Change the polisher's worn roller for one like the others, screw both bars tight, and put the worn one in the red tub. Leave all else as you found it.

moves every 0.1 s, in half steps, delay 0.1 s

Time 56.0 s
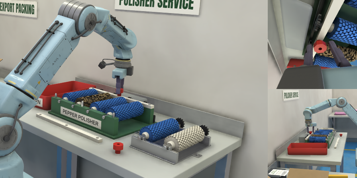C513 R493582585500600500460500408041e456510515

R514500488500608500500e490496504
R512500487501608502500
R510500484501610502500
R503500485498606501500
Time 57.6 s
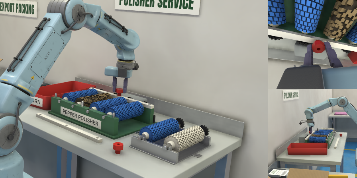C513 R495582580500600500403500525030e448507517

R503500500502488499500
R504500505502460499500
R502500509500430500500
R502500511500408500500
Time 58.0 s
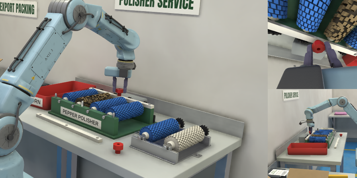C513 R495582581500600500400500497030e450508517

R498498513500396497500e526506491
R495498512500392497500
R494500511502390499500
R491500508502390499500
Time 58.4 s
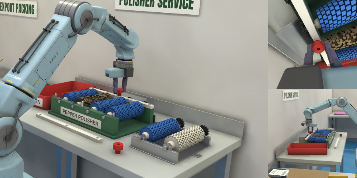C513 R494582584499600500433499425030e455509515

R490500506502394499500
R487500503502392499500
R487500501502390499500
R487500498502392499500e517498480
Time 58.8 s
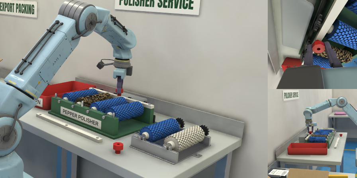C513 R491582585499600499509499400030e458509513

R488500495502392499500e519496479
R488500492502394499500e516496478
R491500489502392499500
R492500488502392499500
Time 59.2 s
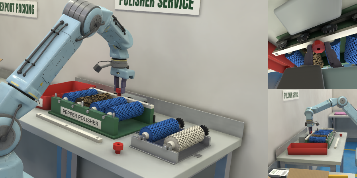C513 R488582583500600500580500440030e462509509

R494500487502394499500
R498500486500394500500
R501500486500398500500
R502500487499396498500e524506479
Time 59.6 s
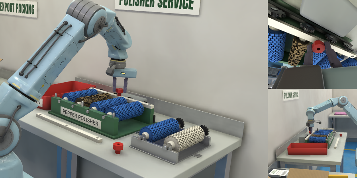C513 R488582580500600500599500515030e465509505

R505500488500398497500
R506500489502398499500
R508500491502398499500
R510500494502398499500e531516484
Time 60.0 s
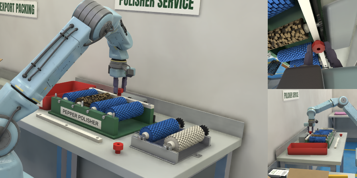C513 R489582578500600500559500581030e470511501

R512500495502402499500e532520485
R511500498500402500500e536524487
R511500501500402500500e552542484
R510500502500410500500e549542486
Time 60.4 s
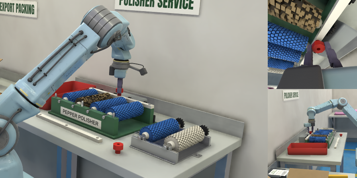C513 R492582577500600499488501599030e479517498

R508500503501422502500e530528495
R504500502501446502500e513512499
hold
hold
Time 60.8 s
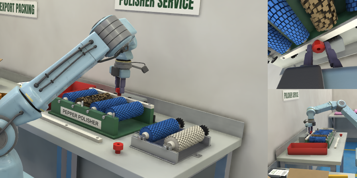C513 R493582578500600500450500587030e483521497

R497500500501500502511
hold
hold
R498500501500500500500
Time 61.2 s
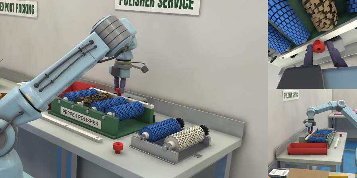C513 R493582578500600500450500586041e483521497

hold
R497500497500520500500
R495500494501550502500
R491502492501576502500e476474497
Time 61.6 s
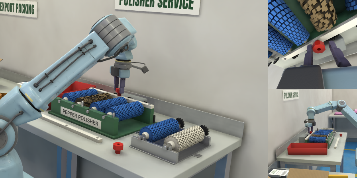C513 R493582577500600500465500594041e482519496

R488502495500596500500e445452510
R482498500500604500500e425444523
R483498504500602500500e437460522
R487498506500602500500
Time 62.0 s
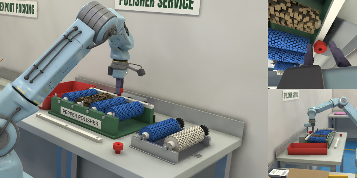C513 R489582577500600500539500592041e470510500

R489500509501600502500
R489500512500600500500
R492500515500604500500
R493500517500606500500
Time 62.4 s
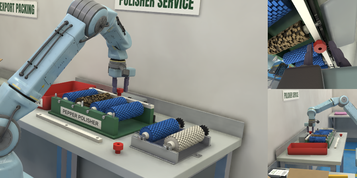C513 R487582579500600500592500538041e464508504

R497500515500604500500
R502500517500606500500
R504500517501610502500e487504522
R506500516500608503500e491506521
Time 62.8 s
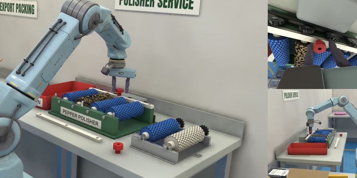C513 R487582583500600500591500459041e459508509

R512500514498608501500e488506523
R513500512500606500500e486506520
R515500508500606500500e486504517
R517500504500608500500e488504516
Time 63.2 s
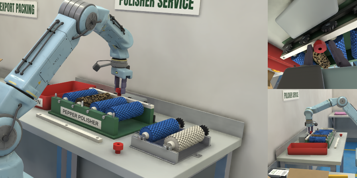C513 R490582585500600500532500405041e457509514

R517500501501608502500
R517500498501608502500
R519498494498608501500
R515500490498608501500
